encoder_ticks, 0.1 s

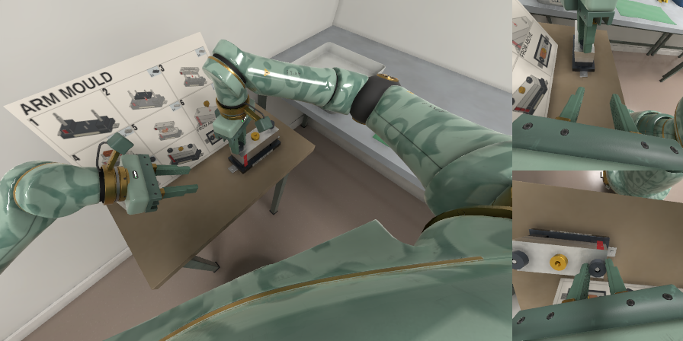R joints 80 26 -71 104 -153 129 165, 480 -93 90, 0 0 -100, -66 75 0, 27. L joints 47 48 -49 130 -121 67 -38, 408 53 115, 11 -79 -60, -99 -14 0, 45. Torso joints 245. Base. Camera 170 -24 482, 48 -19 -86, -36 -93 0
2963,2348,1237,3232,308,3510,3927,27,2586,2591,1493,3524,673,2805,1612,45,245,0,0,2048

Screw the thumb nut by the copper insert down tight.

2973,2350,1226,3231,325,3496,3870,19,2587,2591,1493,3524,672,2805,1613,45,245,0,0,2048
